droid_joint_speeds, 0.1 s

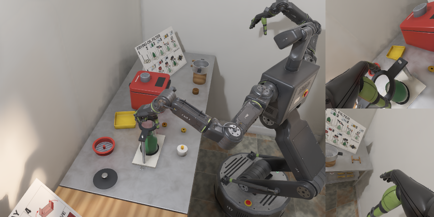R joints 126 67 -79 112 -90 103 -128, 402 -310 345, 0 0 -100, 99 -16 0, 96, tips 15 -12 123, 21 106 124, 4 106 125, -13 107 122, -28 104 102. L joints 97 104 -75 85 86 -74 1, 337 666 192, 1 -1 -100, -93 -36 -1, 84, tips 14 5 125, 23 -93 126, 7 -94 126, -10 -43 56, -22 -41 51. Torso joints 327. Base. Camera -386 1221 1049, 57 -51 -65, -67 -74 0

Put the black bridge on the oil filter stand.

[0.00, 0.00, 0.00, 0.00, 0.00, 0.00, 0.00, 0.00, 0.000, 0.000, 0.000, 0.000, 0.000, 0.000, 0.000, 0.000, 0.000, 0.000, 0.000, 0.000, 0.000, 0.000, 0.000, -0.02, -0.01, -0.02, -0.01, -0.01, 0.03, 0.03, 0.28, 0.012, 0.005, -0.001, 0.000, 0.000, 0.000, 0.000, 0.000, 0.000, 0.000, 0.000, 0.000, 0.000, 0.000, 0.000, 0.000, 0.000, 0.000, 0.00]
